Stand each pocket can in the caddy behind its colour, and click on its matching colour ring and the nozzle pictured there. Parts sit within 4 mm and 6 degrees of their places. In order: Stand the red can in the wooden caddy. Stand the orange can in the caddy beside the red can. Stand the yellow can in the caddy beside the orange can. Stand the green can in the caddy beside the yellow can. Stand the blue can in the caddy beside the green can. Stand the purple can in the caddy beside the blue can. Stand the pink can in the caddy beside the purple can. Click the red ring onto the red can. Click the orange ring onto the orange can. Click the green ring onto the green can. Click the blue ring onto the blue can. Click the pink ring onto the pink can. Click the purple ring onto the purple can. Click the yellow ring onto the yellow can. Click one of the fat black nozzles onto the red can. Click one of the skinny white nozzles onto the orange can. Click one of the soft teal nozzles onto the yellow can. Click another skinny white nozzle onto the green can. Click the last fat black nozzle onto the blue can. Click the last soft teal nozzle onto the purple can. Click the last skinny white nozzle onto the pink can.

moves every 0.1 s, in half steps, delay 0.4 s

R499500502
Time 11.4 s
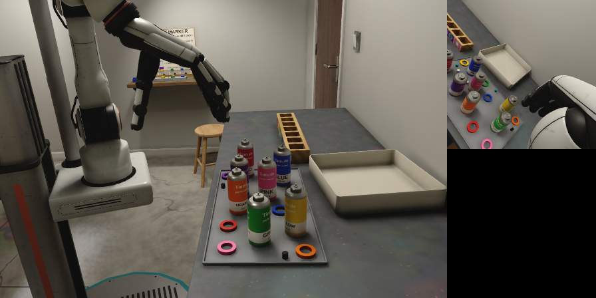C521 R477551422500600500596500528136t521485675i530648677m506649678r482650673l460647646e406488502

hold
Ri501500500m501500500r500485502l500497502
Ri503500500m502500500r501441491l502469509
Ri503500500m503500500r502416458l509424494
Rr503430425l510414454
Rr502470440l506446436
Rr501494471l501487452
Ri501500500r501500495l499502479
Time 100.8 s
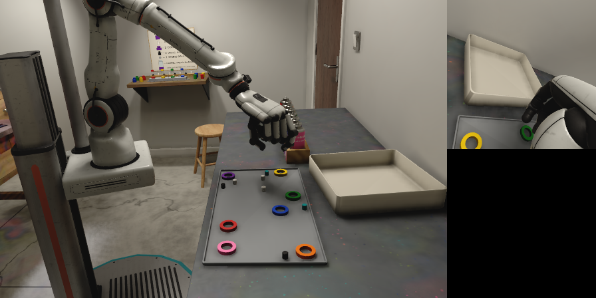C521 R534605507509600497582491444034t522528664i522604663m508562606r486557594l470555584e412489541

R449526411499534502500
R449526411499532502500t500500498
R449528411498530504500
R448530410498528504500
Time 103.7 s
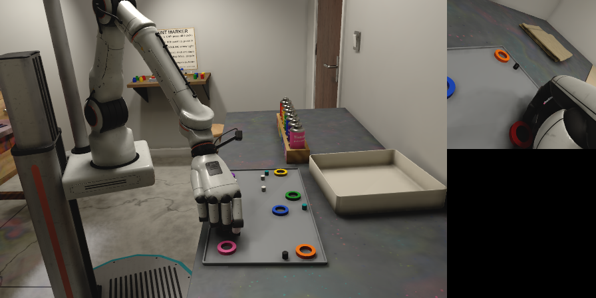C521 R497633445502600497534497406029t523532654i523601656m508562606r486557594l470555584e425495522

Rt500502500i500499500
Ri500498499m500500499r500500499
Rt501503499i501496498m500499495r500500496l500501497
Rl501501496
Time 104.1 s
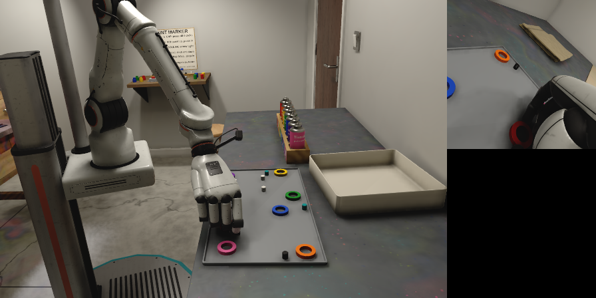C521 R497633445501600497534497406024t523535654i524599656m508562606r486557594l470555584e425495522

Ri501496499m500500495r500500496
Rm501500495r500500496l501501496
Rt500504500r500500496
R499500502i500496499m500500496r500501496l500501497
R501492507m500500496r499501496l500501497
R504482515
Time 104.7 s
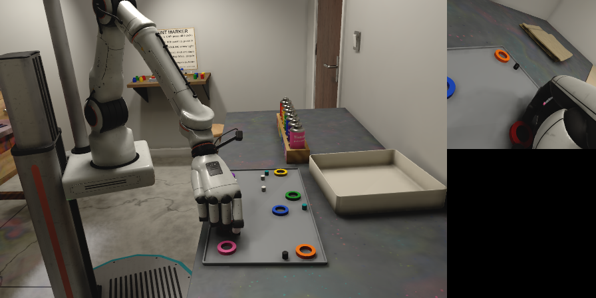C521 R497633445502600497534497406022t524537654i524597656m509561601r486557590l470556581e425495521

R510470534m500500496r499501496l500501497
R518464555
R524464578m500501497r500501497l500501497
R528464593m500502498r500502498
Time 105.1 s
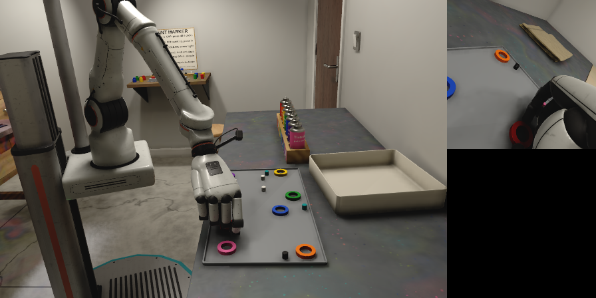C521 R497633446501600497534497406021t524537654i524597656m509562595r486558585l470558576e425495522

R532466600502496501500
R534470601502490501500
R533474602502486501500
R534474605504484502500
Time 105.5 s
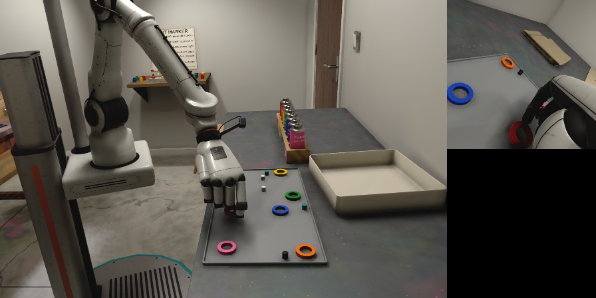C521 R500627454502600496534496406021t524537655i524597656m509562591r486559581l469559574e421492529

R532476604504482502500
R533476602502480501500
R533478602503480499500
R535478603504478500500
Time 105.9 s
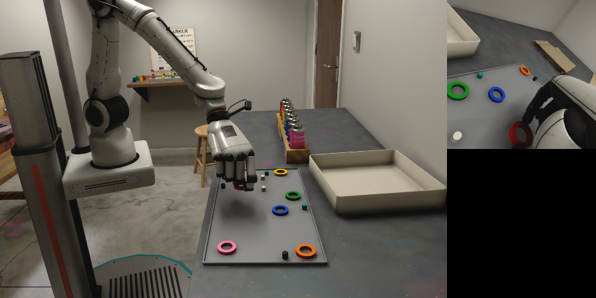C521 R507620475502600496538495407022t524537655i524597656m509564589r486560580l469559572e416490537

R534478605504476500500
R533478602504476502500
R535478603502476501500
R535478603503474499500
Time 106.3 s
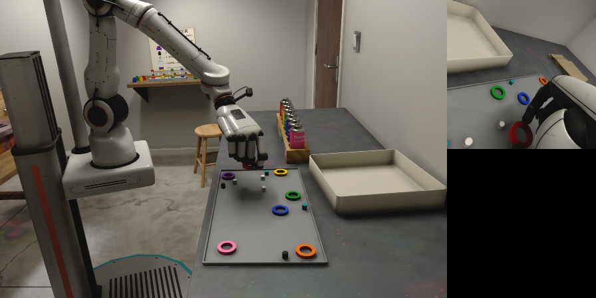C521 R515614500502600495551495414022t524537655i524597656m509564589r486560580l469559572e412489542

R533480602504474500500
R535478603504474500500
R535480603502474501500
R535480603502472501500
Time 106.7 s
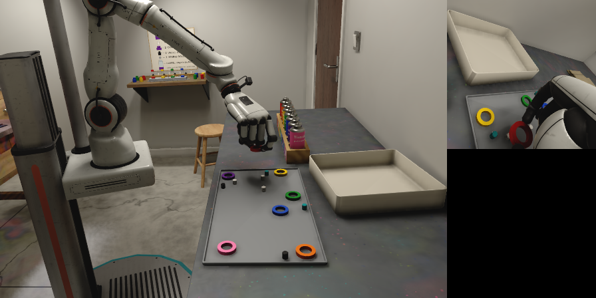C521 R523609522502600496565495424022t524537655i524597656m509564589r486560580l469559572e411488544

R535480603503472499500
R535480603504474500500
R534480605503474499500
R533480602503474499500
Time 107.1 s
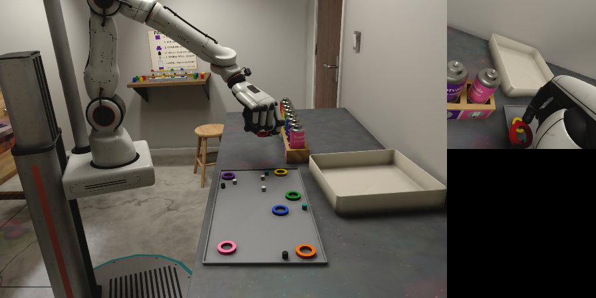C521 R530605544503600497578496437022t524537655i524597656m509564589r486560580l469559572e412489547

R535482603503474499500
R535482603503476499500
R534482601503476499500
R535482603503476499500
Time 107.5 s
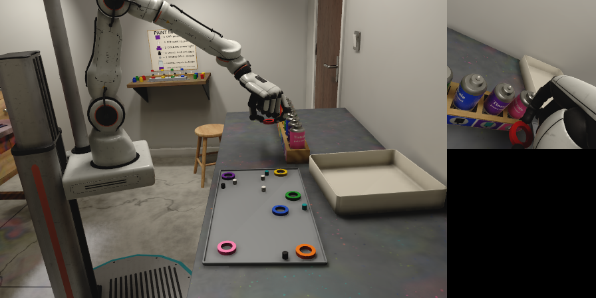C521 R538601566503600497588496453022t524537655i524597656m509564589r486560580l469559572e417490550

R535484603503478499500
R534484601503480499500t501505498r500501499
R535484603503482499500
R534486601503482499500
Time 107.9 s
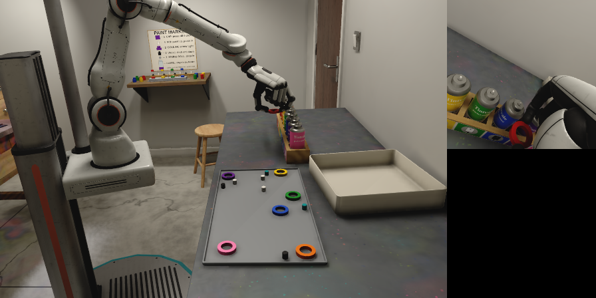C521 R545598588503600498595496470022t524537655i524597656m509564589r486560580l469559572e424492556

R533488602504484497500
R534490601504488497500
R535492603
R536498601
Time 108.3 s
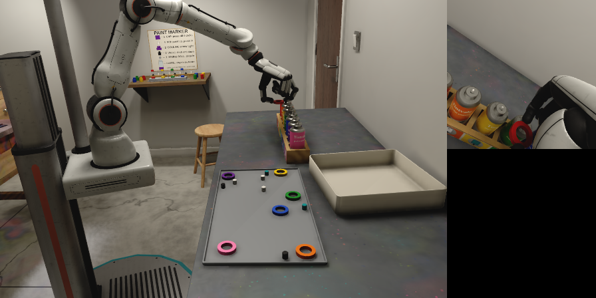C521 R553595611503600498599497485022t524537654i524597656m509564589r486561579l469559572e432497564

R531506593503498499500
R526512579
R519518553
R509520527
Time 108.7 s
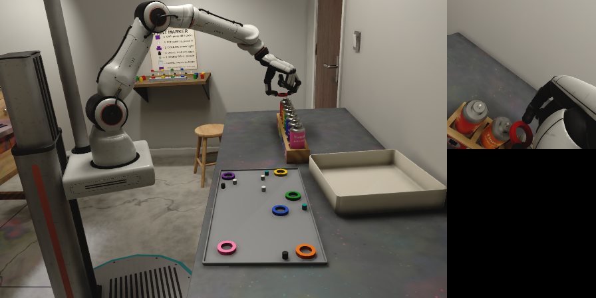C521 R560593631503600499600497493022t524537654i524597656m509564589r486561579l469559572e442505574

R503512508
hold
hold
R499498497501500498500
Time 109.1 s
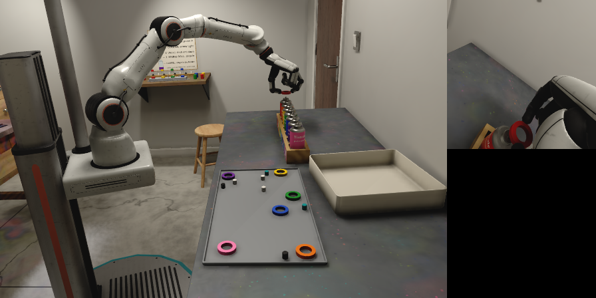C521 R566595650502600499600498494022t524537654i524597656m509564589r486561579l469559572e450517585

hold
hold
hold
hold
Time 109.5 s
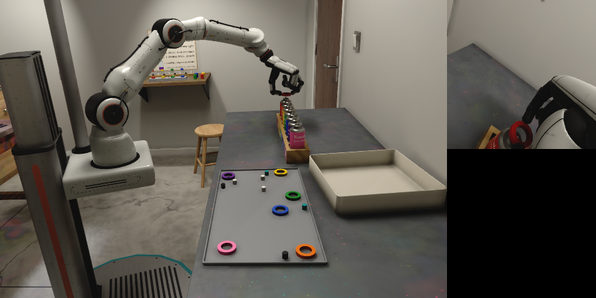C521 R567598652503600500600497494022t524537654i524597656m509564589r486561579l469559572e450518586

R500496496
R499496493
hold
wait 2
R496504500
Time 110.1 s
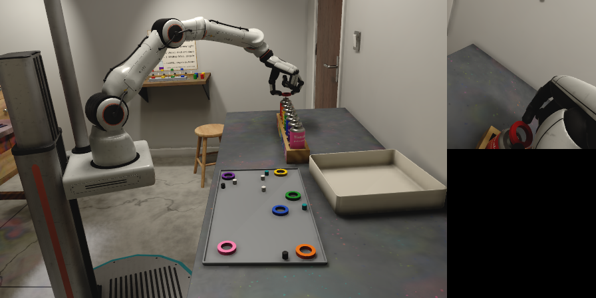C521 R567598652504600500600496494022t524537654i524597656m509564589r486561579l469559572e450518586

R493508501
R493514501
R496514498
R499514497
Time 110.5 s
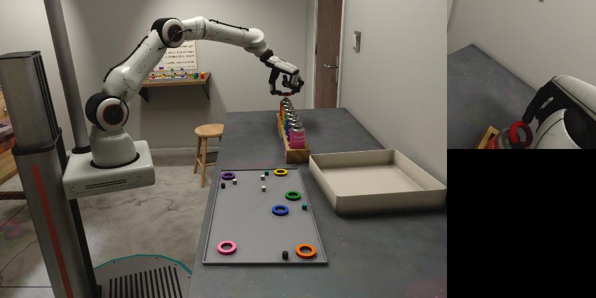C521 R567598652504600500600496494022t524537654i524597656m509564589r486561579l469559572e450518585

R499512497
R499510497
R499508497
hold
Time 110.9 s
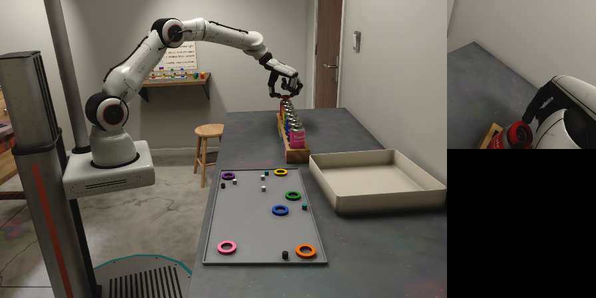C521 R566601652504600500600496494022t524537654i524597656m509564589r486561579l469559572e450518586

hold
hold
R499500497t500503499i501497499
Rt500501500i500499500
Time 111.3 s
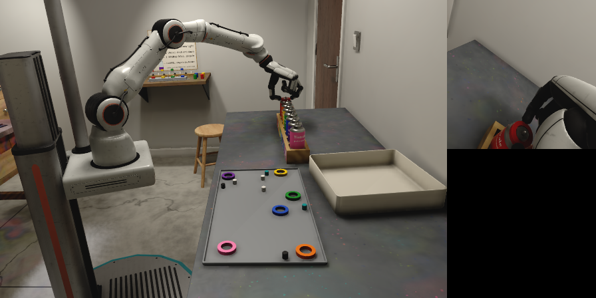C521 R566604652504600500600496494022t524537654i524597656m509564589r486561579l469559572e450519586

Rt500499500i500501500
R499498497
R499494497
R499490497
R499486497
R497484496
R498488495
R498492495
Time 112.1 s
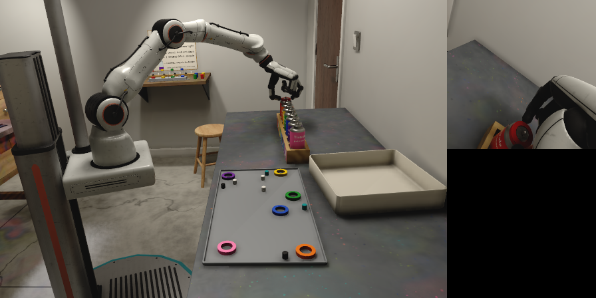C521 R566603652504600500600496494024t524536654i524599656m509564589r486561579l469559572e450519586

hold
R499496497t500501500i500499500
hold
hold
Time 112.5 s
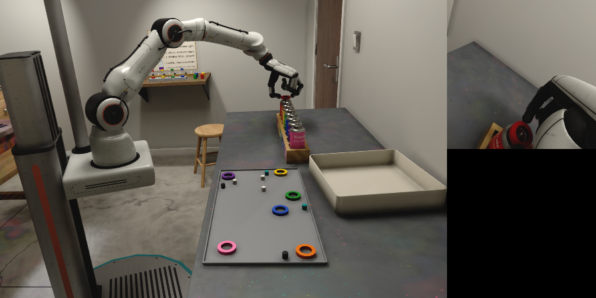C521 R566601652504600500600496494024t524536654i524599656m509564589r486561579l469559572e450518586

R498498499m500498516r500496515l501496513
Rt500503499i500497499m500498514r500497513l501496511
R500502500t500505499i500496499m500500505r500499505l501499504
R500506500i501496499m500500495r500500496
R498508499r500500496l501501496
R497506496m500500496r500501496l501501497
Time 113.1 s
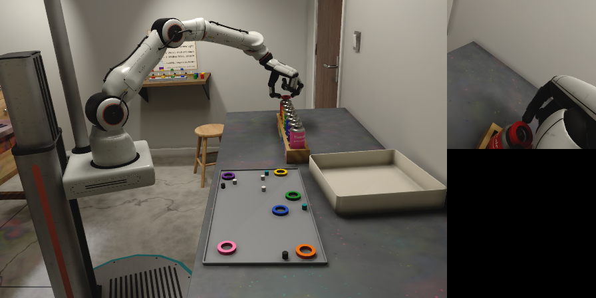C521 R566601652504600500600496494024t524536654i524599656m509564590r486561579l469559572e450518586

R497506496i500496499m500500496r500501496l501501497
R499504497m500500496r499501496l500501497
Rm500500496r499501496l500501497
hold
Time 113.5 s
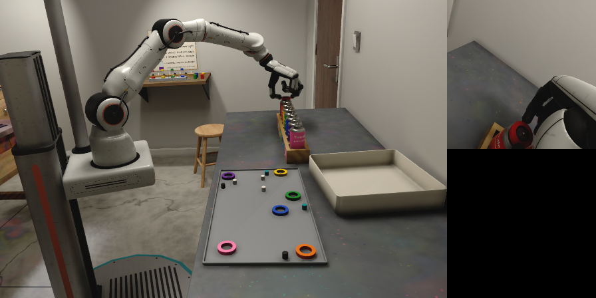C521 R566602652504600500600496494021t524537654i524598656m509562597r486557587l470557579e450519586

Rm500501497r500502497l500501498
hold
Ri500497499m500501499
R499500497t500501500i500499500m500500501r500499501
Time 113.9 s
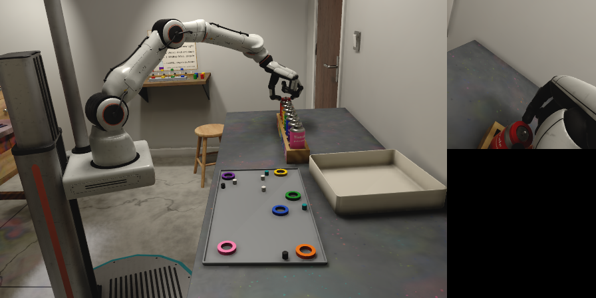C521 R566603652504600500600496494021t524537654i524598656m509562593r486558583l470558575e450519586

Rt500499500i500501500m500499501l500499501
Rt500498500i500501500m500499501
R499498497i500502500
R499494497t500499500l501500500
R497488496
R497486496
R497486496t500499500i500499500m500500503r500499503l501499502
R500488496m500499508l500499502
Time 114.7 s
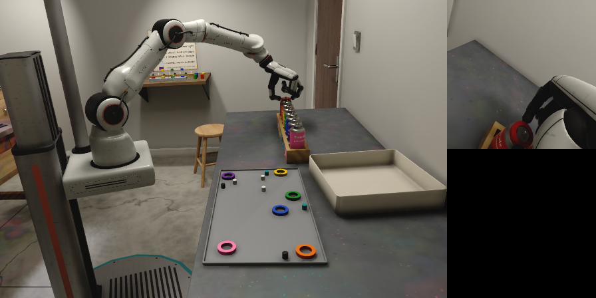C521 R566604652504600500600496494024t524535654i524599656m509562591r486559581l469558574e451519586

R498490495t500499500m500500509r500499508l501498507
Rm500500509r500499507
Ri500501500m500501507r500499504
R499498497r500500503l500500502
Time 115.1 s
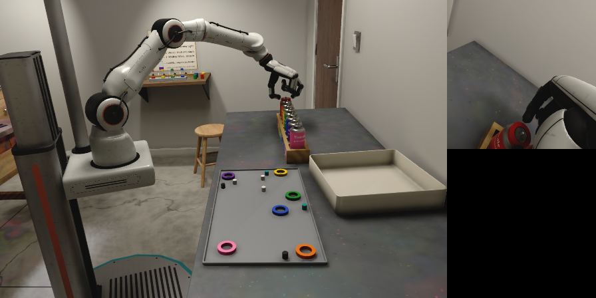C521 R566602652504600500600496494025t524535654i524600656m509562591r486559582l469558574e450518586

Rr500500503l500500503
Rt500504500i500497500m500500501r500500504l500499504
Rt500506500i500495500
R499500497t501505500
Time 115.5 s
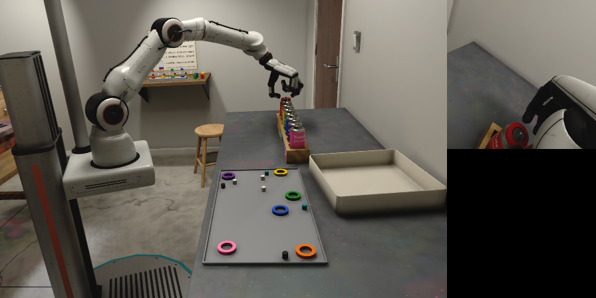C521 R566601652504600500600496494025t524534654i524599656m509561603r486557590l470556581e450518586

Ri501495500
Rt500501500i500495500
Rt500501500
Rt500502500i500498500
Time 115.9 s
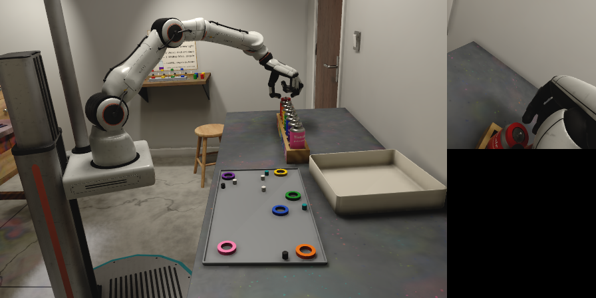C521 R566601652504600500600496494021t524537654i524597656m509562605r486557593l469555585e450518586

R498502499t500500499i500498500m500500499r500500499l501501499
R498508499t500500501i500499500m500500501r499500500l501500500
R497518496t500500501i500499499m499500500l500500499
R497528496t500502500i500498500m500500497r500501497l500500497
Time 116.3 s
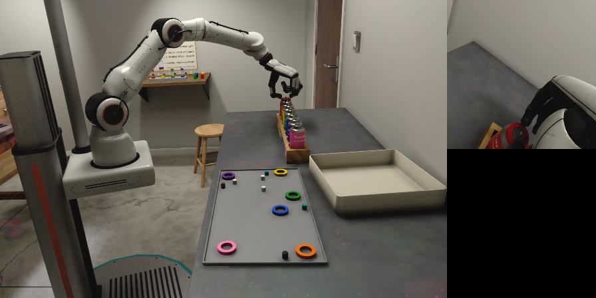C521 R566601652504600500600496494015t524540654i524592656m509562605r486557594l469555585e450518586

R497540496m500499495r500500496
R497548496m500500495r500500496l501501496
R497552496m500500495r500500496l501501496
R497554496
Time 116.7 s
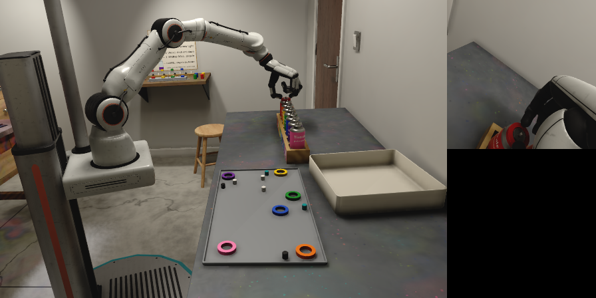C521 R566602652504600500600496494014t524541654i525591656m509562605r486557593l470555585e450518586

Rm500501497r500501497l500501498
R495554496
hold
hold
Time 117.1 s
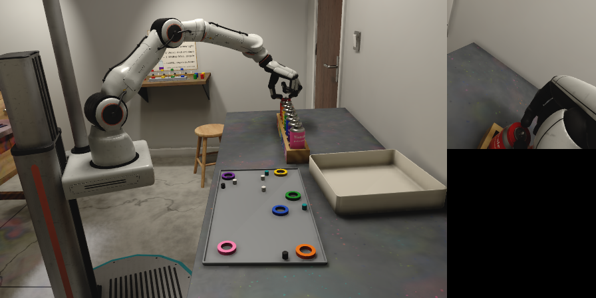C521 R567603652505600501600495494011t524542651i525589654m509561600r486557589l470556580e450518586

R497536496t501499503i500501502r500501500
R495520496t501495504i499506503m500499504r500500503l501500502
R495506496t500491504i498511503m500499508l500499502
R497490496t500490504i498512503m500500508r500500503l500499502
R497476492t499488504i498512503m500500505r500500503l500500502
R495462482t499492502i499505501r500500503l500500502
